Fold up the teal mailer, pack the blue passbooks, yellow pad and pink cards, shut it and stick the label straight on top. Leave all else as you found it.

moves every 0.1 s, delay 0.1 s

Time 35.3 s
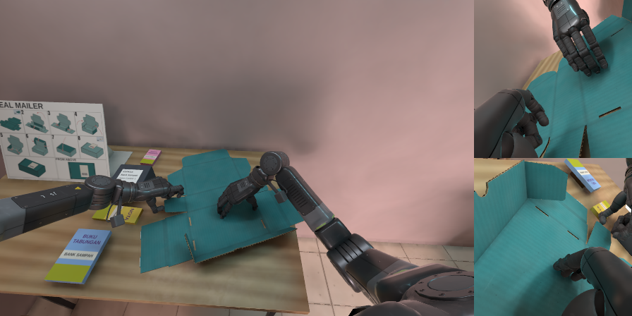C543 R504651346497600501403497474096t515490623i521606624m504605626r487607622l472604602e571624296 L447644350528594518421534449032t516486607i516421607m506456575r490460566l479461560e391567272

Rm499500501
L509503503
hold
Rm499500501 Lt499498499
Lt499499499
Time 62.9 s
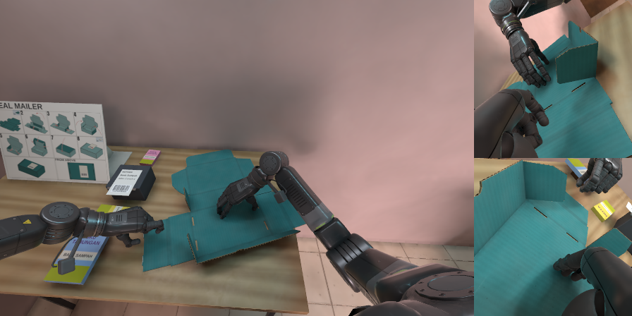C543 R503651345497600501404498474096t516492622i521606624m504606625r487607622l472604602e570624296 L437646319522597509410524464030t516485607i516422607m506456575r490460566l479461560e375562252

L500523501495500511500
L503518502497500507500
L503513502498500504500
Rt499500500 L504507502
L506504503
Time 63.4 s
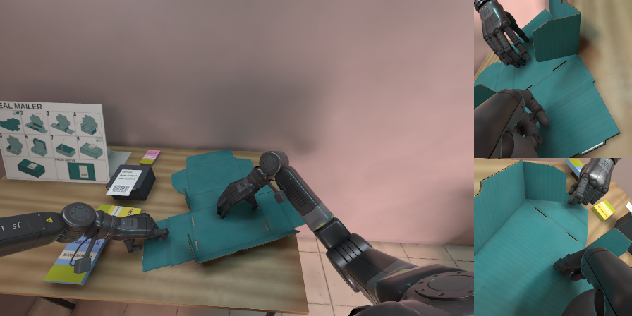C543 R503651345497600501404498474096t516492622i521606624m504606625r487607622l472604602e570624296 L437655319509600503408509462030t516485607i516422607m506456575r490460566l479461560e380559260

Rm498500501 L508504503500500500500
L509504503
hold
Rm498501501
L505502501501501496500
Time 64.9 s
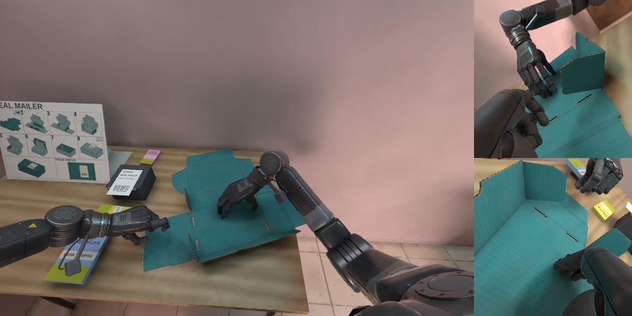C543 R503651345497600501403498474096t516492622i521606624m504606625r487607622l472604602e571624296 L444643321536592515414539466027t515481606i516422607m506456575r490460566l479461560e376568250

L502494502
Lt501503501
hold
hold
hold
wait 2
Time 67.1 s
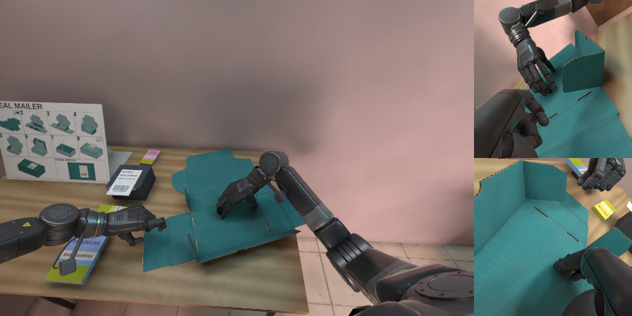C543 R503651345498600501403498474096t516492622i521606624m504606625r487607622l472604602e570624296 L439644319528595512412530463030t516484607i516422607m506456575r490460566l479461560e375564250

L497525501495500514500
Rm498502502 L502521502496500510500
L504516502497500506500
L503510502
L505505503
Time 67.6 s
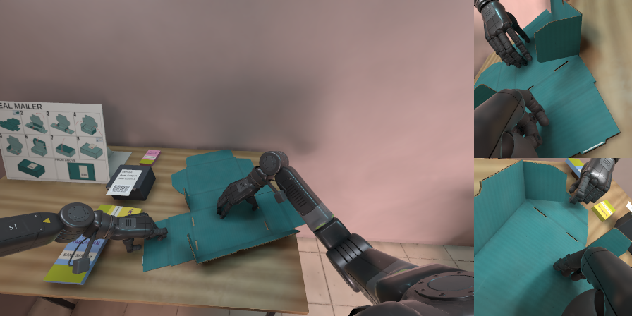C543 R503651345497600501403498474096t516492622i521606624m504607625r487607622l472604602e570624296 L436654318509600503408509462030t516484607i516422607m506456575r490460566l479461560e380559260

L507504503
L509504503
L508504502t499501500
hold
Rm498502500 L505503501501501498500t499499500
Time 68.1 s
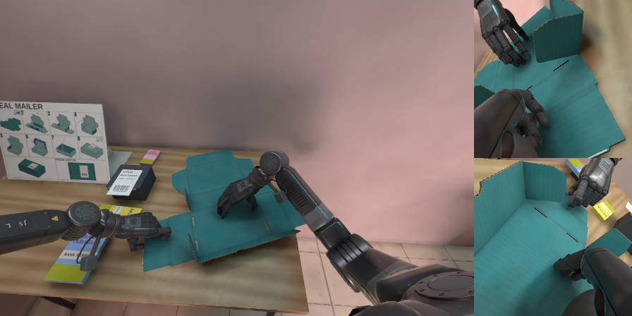C543 R503651346497600501403497474096t516491622i521606624m504606626r487607622l472604602e571624296 L438655320507600503408508461032t516486607i516422607m506456575r490460566l479461560e382558263

L504501501502501495500t500498500
L504498501502500492500
Rm498503501 L504495501502500491500t500497499
Rt500501500 L504490502504500489500t500496499
Rm498503501 L505485502505500487500
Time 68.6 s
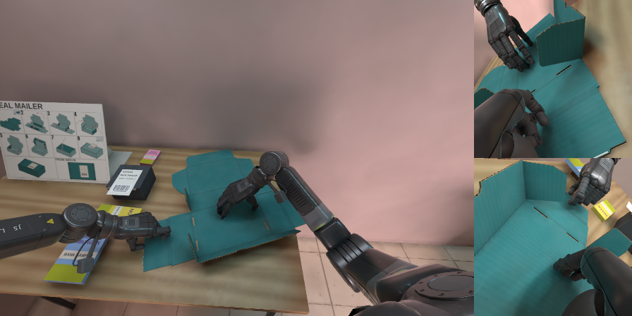C543 R504651345498600501403498474096t516491622i521606624m504606625r487607622l472604602e571624296 L439654319514599505409515462033t515487608i516422607m506456575r490460566l479461560e380562259

L507480503505500486500t500495498
L511478503505500488500
L515478505505501488500t499494497
L518479505505501487500t499493496
L511485505504500490500t500499499
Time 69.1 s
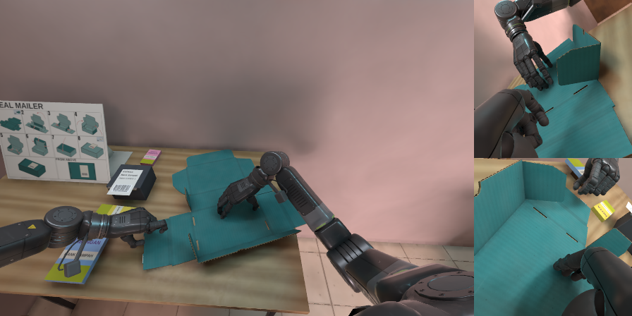C543 R504651346497600501403498474096t516491622i521606624m504607625r487607622l472604602e571624296 L442645320532594513413534464030t516484607i516422607m506456575r490460566l479461560e376568251

L504491503502499494500t500502501
Lt500504501
L500500501500500499500
hold
Rm498500501
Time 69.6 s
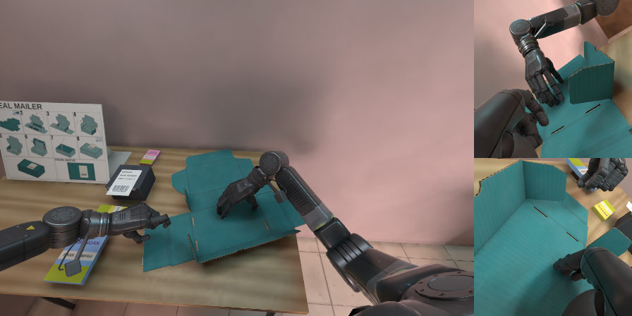C543 R503651345498600501403498474096t516492622i521606624m504608625r487607622l472604602e570624296 L445641321540590516417543465030t516484607i516422607m506456575r490460566l479461560e375571248

hold
hold
hold
hold
hold
Rm499500501
Rm499499501
hold
hold
hold
Rm498499502
hold
hold
hold
Rt499501500m498498501
hold
hold
hold
Rm499498502
hold
hold
hold
hold
Rm498497502
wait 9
Rm499497502
hold
hold
Rm499496502
Rt498501501 L497501499499500503500
L486506496496500511500
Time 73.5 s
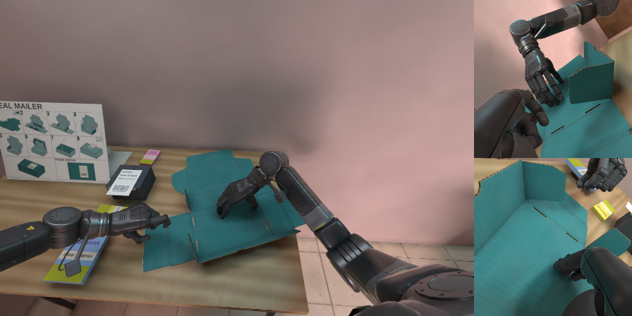C543 R503651345497600501403497474096t516491622i521606624m504607625r487607622l472604602e570624296 L445641321540590517417544465030t516484607i516422607m506456575r490460566l479461560e375571248

Rt498501500 L477512493493501518500
L478519495492500519500
L487523497493500517500
L496525500494500514500
Rm498497501 L502522502496500511500
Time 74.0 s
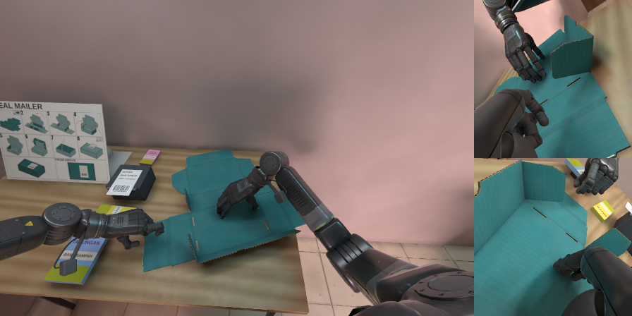C543 R503651345497600501403497474096t516491622i521606624m504606626r487607622l472604602e570624296 L437648318519598508410520463030t516484607i516422607m506456575r490460566l479461560e376561253

L504517503497500506500
L503512502499500503500
hold
hold
hold
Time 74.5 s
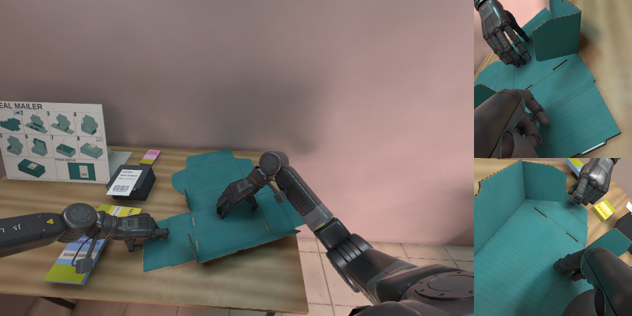C543 R503651345497600501403498474096t516491622i521606624m504606625r487607622l472604602e570624296 L437655319508600504408509462030t516484607i516422607m506456575r490460566l479461560e380560260

Rm499497502
hold
hold
Rm500497502
Lt501501501
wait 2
L501504500
L503503501
Rm499496502 L506502502t500501500
L507502502t500501500
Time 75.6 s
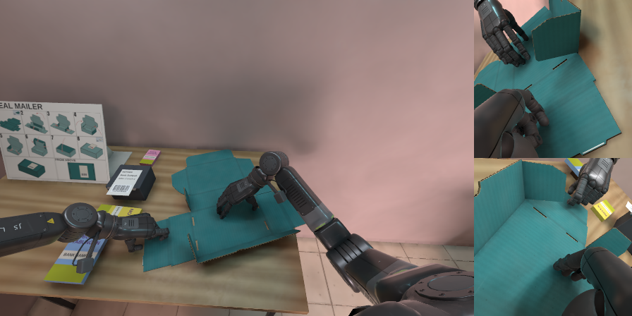C543 R503651346497600501403498474096t516491622i521606624m504607625r487607622l472604602e570624296 L437655319507600504408508462030t516485607i516422607m506456575r490460566l479461560e380559260

L507502502
L506502501
L506502501
L506502501
hold
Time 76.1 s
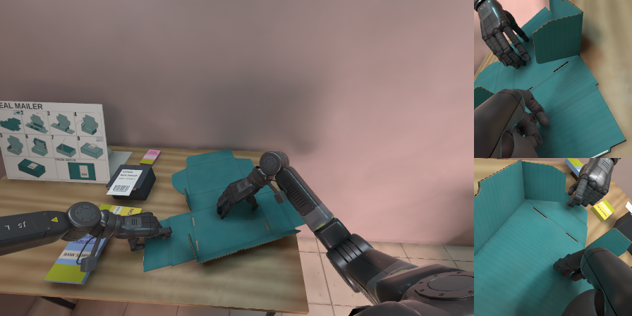C543 R503651346497600501403497474096t516491622i521606624m504606625r487607622l472604602e571624296 L439654319507600504408508462032t516487608i516422607m506456575r490460566l479461560e381559262

Lt500498500
Lt500497499
hold
Lt500496499
hold
Rm499497501 Lt500496499
Lt500496499
Lt500495499
Rm499498502
L505501501500501497500
L505499501501501495500
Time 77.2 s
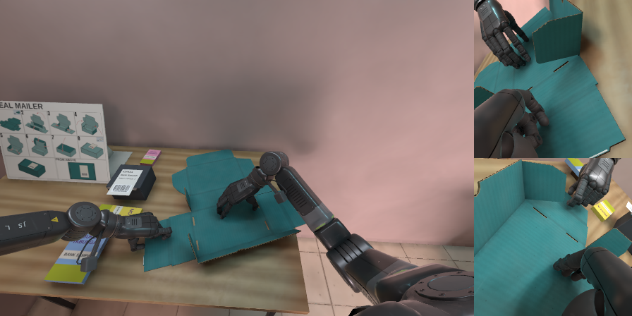C543 R504651346497600501403498474096t516490622i521606624m504606625r487607622l472604602e571624296 L439655319508600504408508462032t516486607i516422607m506456575r490460566l479461560e382559262

L505497501502500494500t500495498
L505496501502500494500
L506495502502500494500t500494498
L506494502502500495500
L506495502501500496500
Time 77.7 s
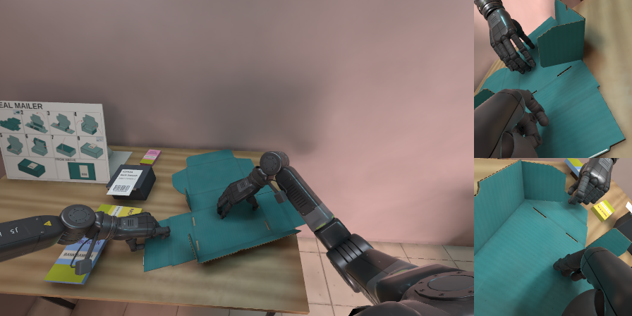C543 R504651346497600501403497474096t516490622i521606624m504606625r487607622l472604602e571624296 L439653319515599506409517462031t516485608i516422607m506456575r490460566l479461560e379563257

L506496502t500494497
Rm499499502
hold
hold
Lt499495497
hold
Rm498500501 Lt499495496
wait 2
Rm498501501
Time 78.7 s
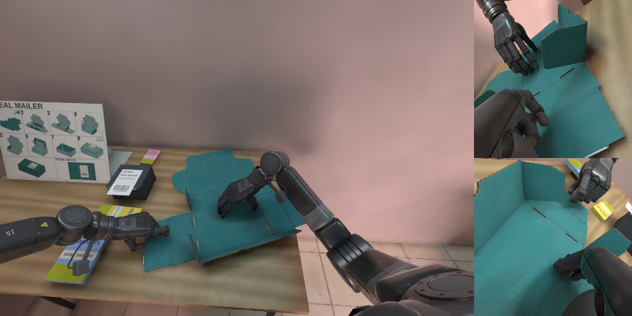C543 R504651346497600501403497474096t515490622i521606624m504605625r487607622l472604602e571624296 L439653319517598507409519462030t516484607i516422607m506456575r490460566l479461560e379564256

L507497503501500498500
L508493503502500495500
L508489503503501492500t498496497
Rm498502502 L509487503503501491500
L510485504503501491500
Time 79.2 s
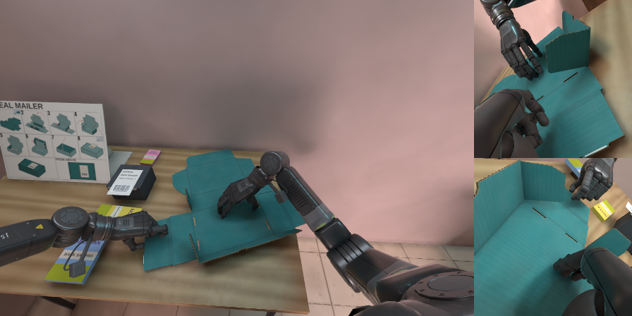C543 R504651346497600501403497474096t515490622i521606624m504605625r487607622l472604602e571624296 L439650319523597509411525463030t517484607i516422607m506456575r490460566l479461560e377566254

Rm498503501 L512483505504500491500
Rm498504501 L514481506504500490500t497497497
Rt500501500m498505500 L516482506504501489500
L516486506504501490500t497497498
Rt501501500m498506500 L513493506503501493500t497498498
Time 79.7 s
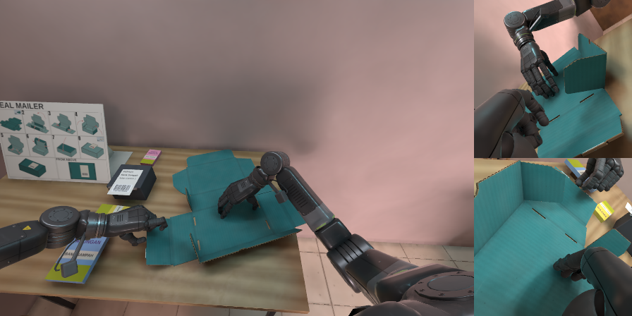C542 R504651346497600501403497474096t514491622i521606624m504604626r487607622l472604602e571624297 L443642321536592515415539465028t517482606i516422607m506456575r490460566l479461560e375569249

Rt502500501
Lt497501499
Rm498506500 Lt497503500
Rt503500500
Lt497504500
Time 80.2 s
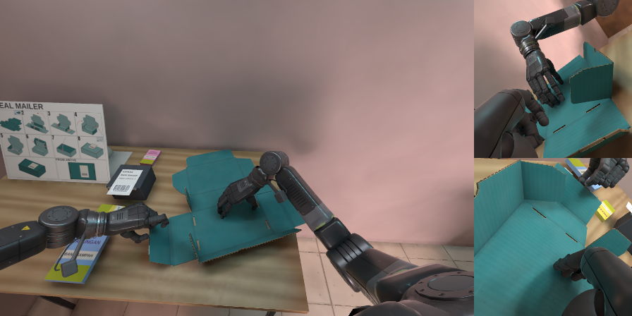C542 R504651346497600501403498474096t514492623i521606624m504605626r487607622l472604602e571624297 L444640321540590517417543465027t516481606i516422607m506456575r490460566l479461560e375570248

Rm498507500
Lt496503500
Rt503500500
Rm498508500
Rt504500500
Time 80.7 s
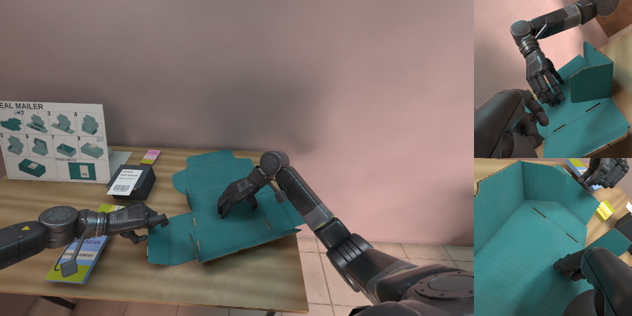C542 R504651346497600501404498474096t515492623i521606624m504605625r487607622l472604602e571624297 L444640321539590517417543465032t516486607i516422607m506456575r490460566l479461560e375570248

hold
hold
Rm497508499 Lt496499499
Rt503500500 Lt496498499
hold
Rm499504500
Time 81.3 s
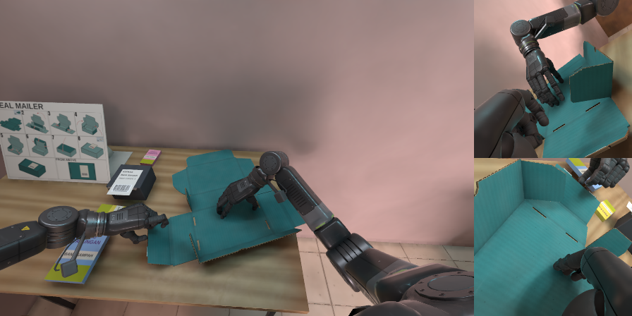C543 R504651346498600501403498474096t516491622i521606624m503610625r487607622l472604602e571623297 L444640321539590517417543465032t515486607i516422607m506456575r490460566l479461560e375570247

Rm499502500 Lt498498499
hold
Rm499501501 Lt499498499
Rm500500501 Lt500498499
Rm500499501
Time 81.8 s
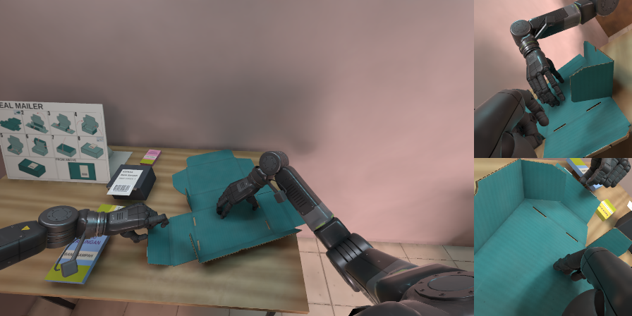C543 R504651346498600501403499474096t516491622i521606624m503610624r487607622l472604602e571623297 L444640321539590517417543465030t514484607i516422607m506456575r490460566l479461560e375570247

Rt502500500m500498501 Lt500499499
hold
Rm500497502 Lt500500499
Rm500497502 Lt500501500
Rm500496502 Lt501501500
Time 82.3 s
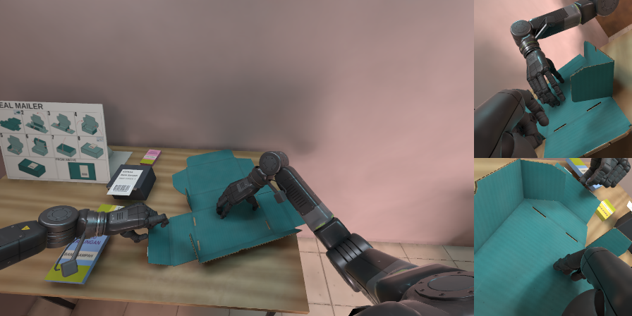C543 R504651346498600501403498474096t516491622i521606624m503610624r487607622l472604602e571624297 L444640321539590517417543465029t515483606i516422607m506456575r490460566l479461560e375570247

Rm500495502
hold
Rm500494502
Lt500501500
Rm501493503
hold
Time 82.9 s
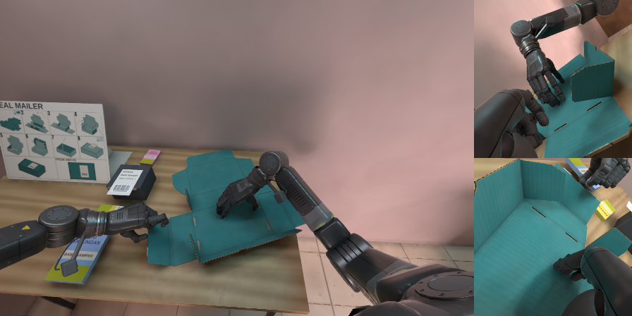C543 R504651346498600501403498474096t516490622i521606624m504609624r487607622l472604602e571624297 L444640321539590517417543465030t515485607i516422607m506456575r490460566l479461560e375570247

Rm501492503 Lt501500500
hold
Rm500491502
hold
Rt501502501m500491502
Rm500490502
hold
Rm501490502 Lt500499500
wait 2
Rm501490502 L500511497498500503500
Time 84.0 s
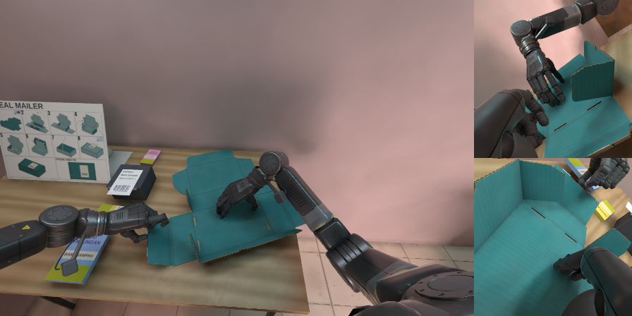C543 R503651346497600501403498474096t516489622i521606624m504608625r487607622l472604602e571624296 L444640321539590517417543465031t516485607i516422607m506456575r490460566l479461560e375570247

Rt500503500 L494517494496500508500
Rm501489502 L490522494495500509500
Rt500502500m500489503 L486520496496500508500
Rm500487503 L488521497497500506500
L493520498498500505500
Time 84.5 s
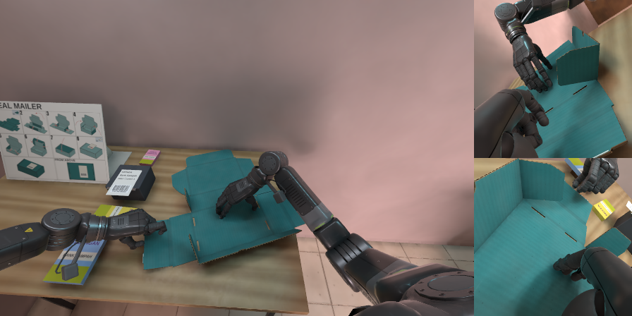C543 R503651345498600501403498474096t517490622i521606624m504609625r487607622l472604602e570624296 L440647318530595512413532463030t516484607i516422607m506456575r490460566l479461560e375568248

L502514501
Rm500486503 L509506503
L514501505
L514497505
Rm500486503 L513487504501500497500
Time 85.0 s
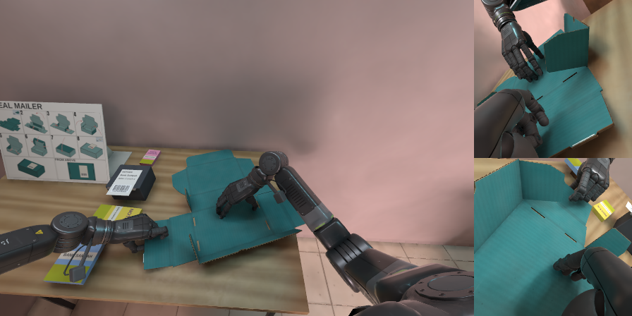C543 R503651345497600501403498474096t517490622i521606624m504608625r487607622l472604602e570624296 L440653319526596510412528463030t516484607i516422607m506456575r490460566l479461560e377570251

Rt499502501m500485503 L511476504502500495500
L511469505502500495500
L514467505502500496500
L517468506
Rt499503500m500486502 L519470506500500500500
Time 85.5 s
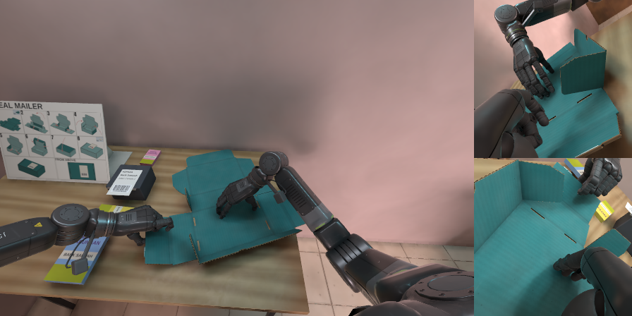C543 R503651345497600501403497474096t516489622i521606624m504607625r487607622l472604602e571624296 L446643321531594513413534463030t516484607i516422607m506456575r490460566l479461560e376566252

L522473508499500502500
L525475509498500504500
L528478510497500506500
L530481510497500507500
Rt498503501m501485502 L532487511497500508500
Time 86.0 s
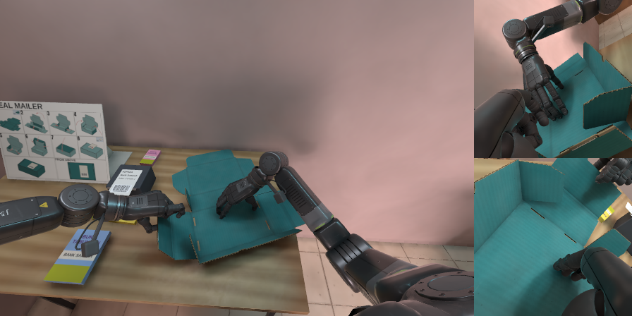C543 R503651345497600501403497474096t516489622i521606624m504607625r487607622l472604602e571624296 L456630324528595511412530463030t516485607i516422607m506456575r490460566l479461560e380554259

L534492511497500508500
L535496511497500507500t499500499
L535498511497500507500
Rt498503500 L534501511497500508500
L528504509497500508500
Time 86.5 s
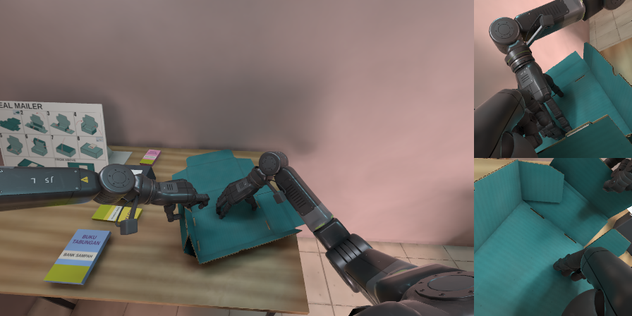C543 R503651345497600501403497474096t516489622i521606624m504606625r487607622l472604602e570624296 L471626329516598506409517462030t516484607i516422607m506456575r490460567l479461560e395539275

L504503502500500501500
Rm500485502 L478500494502500494500
L457498488504500489500t501501500
L453499486505500488500
L455506486504500490500
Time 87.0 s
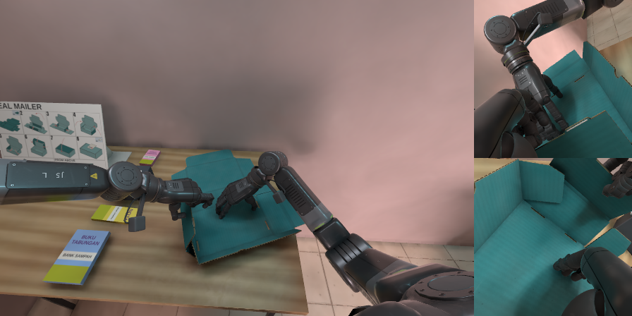C543 R502651345497600501403498474096t516490622i521606624m504607625r487607622l472604602e570624296 L470626328516598507409518462030t515484607i516422607m506456574r490460566l479461560e394540274

Rt498502500m500485502 L458513487503500493500
L461513488
L463503490499500501500
L472478492496501508500
L480458495494501513500
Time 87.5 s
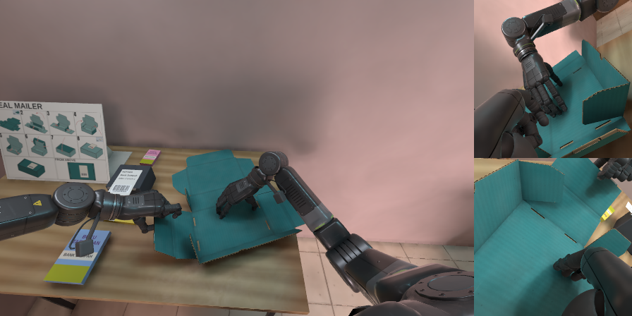C543 R503651345497600501403497474096t516490622i521606624m504606625r487607622l472604602e571624296 L451630322526596511412528462031t516485607i516422607m506456575r490460566l479461560e378552256

Rt498503501m501486503 L490462498495500512500
L497481500
L500497500
Rm501486503
hold
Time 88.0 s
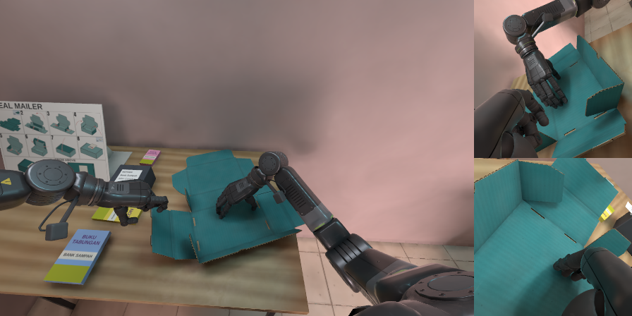C543 R503651345497600501403497474096t515490622i521606624m504606625r487607622l472604602e570624296 L445618320513599505409514461031t516485607i516422607m506456575r490460566l479461560e380535255

hold
Rm500487502
L502499501
L503499501
Rt498502500m500488502
hold
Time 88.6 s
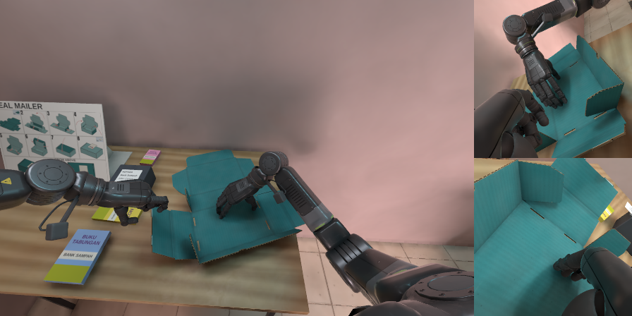C543 R503651345497600501403497474096t516490622i521606624m504606626r487607622l472604602e570624296 L445618320513599505409514461031t516485607i516422607m506456575r490460566l479461560e380535255

hold
hold
hold
hold
hold
Rm500488502
hold
hold
Rm501489502
hold
hold
hold
Rm500489502
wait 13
Rm500490502
hold
hold
hold
hold
hold
hold
hold
hold
Lt500500502i500499503m500500501
Rm501490502 Lt501505509i501492511m499499513
Lt502514515i503482516m499489534
Lt500522514i504476512m499459546
